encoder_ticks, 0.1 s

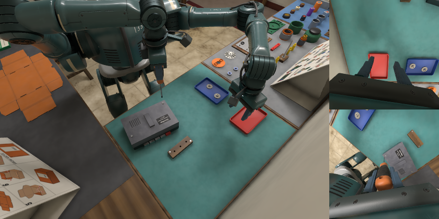R joints 137 5 -103 91 -38 84 4, 327 58 242, -7 2 -100, 95 -29 -7, 33. L joints 105 50 -98 88 -81 94 -48, 508 286 112, 0 0 -100, -100 -8 0, 55. Torso joints 265. Base. Camera 756 -77 676, -53 18 -83, 39 92 -5
3612,2103,875,3079,1612,3003,2092,33,3244,2613,938,3044,1130,3122,1506,55,265,0,0,2048

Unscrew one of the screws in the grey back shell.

3676,2084,803,3079,1688,2965,2365,0,3244,2613,938,3045,1130,3123,1507,55,264,0,0,2048
